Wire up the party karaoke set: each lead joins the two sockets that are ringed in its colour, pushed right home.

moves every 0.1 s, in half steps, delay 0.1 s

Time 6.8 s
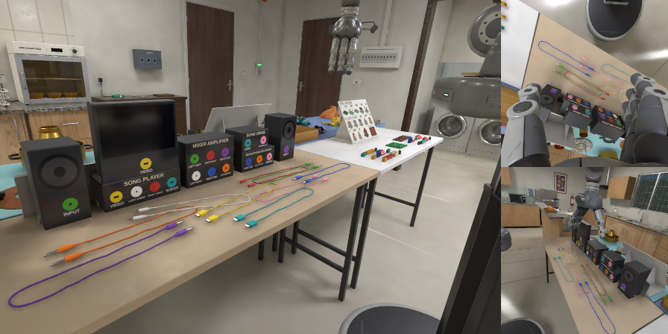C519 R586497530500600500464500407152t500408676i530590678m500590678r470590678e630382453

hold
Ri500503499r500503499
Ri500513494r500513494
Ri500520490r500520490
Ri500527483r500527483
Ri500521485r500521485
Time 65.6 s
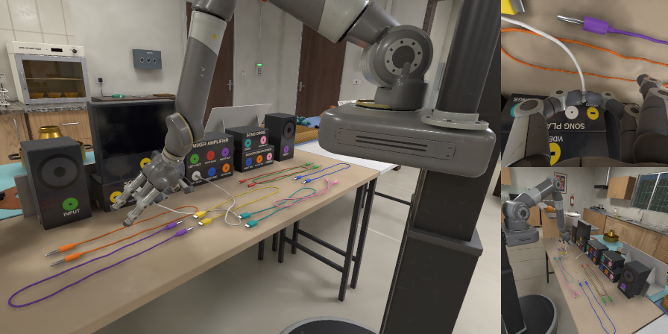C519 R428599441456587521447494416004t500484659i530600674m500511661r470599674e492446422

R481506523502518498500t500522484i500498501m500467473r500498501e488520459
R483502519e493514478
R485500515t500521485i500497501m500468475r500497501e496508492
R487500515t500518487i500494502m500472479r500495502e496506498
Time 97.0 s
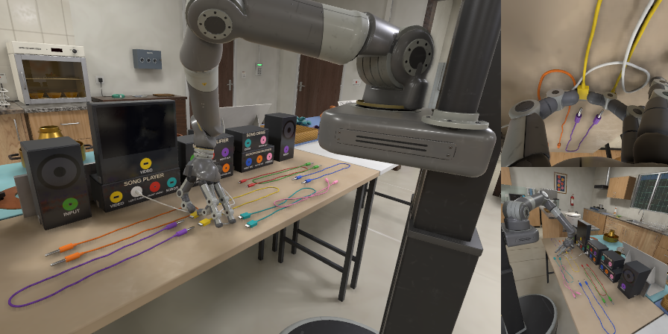C519 R461608444490596476584496446012t500479658i530615665m500514660r470612666e483475390

R501464510489508485500t500508496i500494504r500493505
R501472524491518486500m500489494r500495503
R500484540494528492500i500494504m500488494
R501494550498532496500t500509495i500494503m500487493r500497501
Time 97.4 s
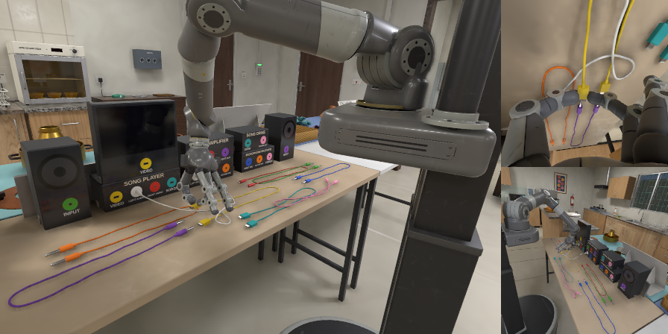C519 R461601446499595469578481440012t500479658i530608670m500514660r470605672e483472395

R501498552500534500500t500510495m500486493r500496502
R503500550500534500500i500497501m500485492r500496502e494518528
R503502550500534500500t500511494i500495502m500484491r500495502
R501504550502532502500i500494503r500496502
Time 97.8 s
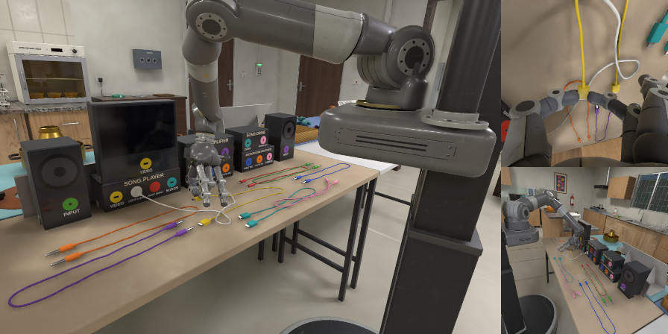C519 R461600456493595468562479424012t500479659i530602673m500514660r470601673e481474402

R503506548504530504500r500496502
R504516532508520506500
R501526516514508507500
R500530504516500507500
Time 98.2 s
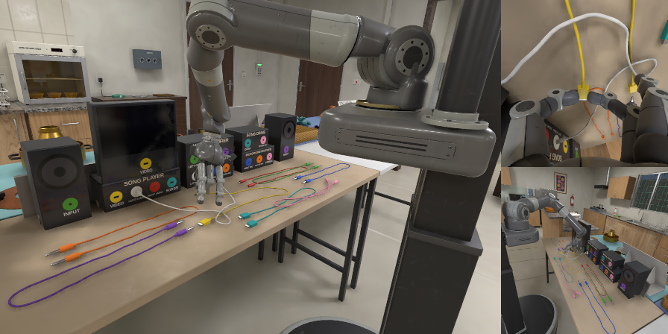C519 R461602467484595474542482411012t500479659i530596676m500514660r470596676e480478406

R500528500514498507500
R500522500512498505500t500510495i500499500m500486493r500499500
R500518500508498506500t500509495m500487493
Rt500510495m500486493
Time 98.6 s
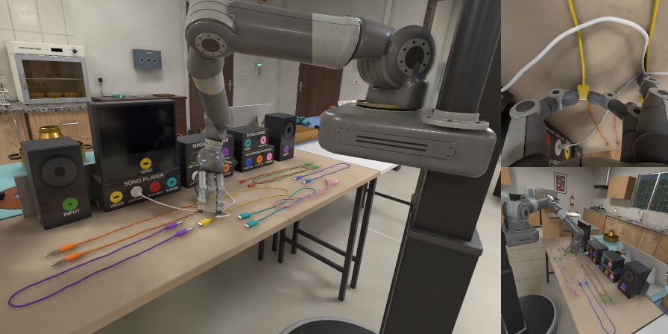C519 R461607468480596483543493410012t500479659i530600674m500514660r470595676e480481401

R504516496506498504500t500511494m500484491
R504514496m500483491
Ri500494503
hold
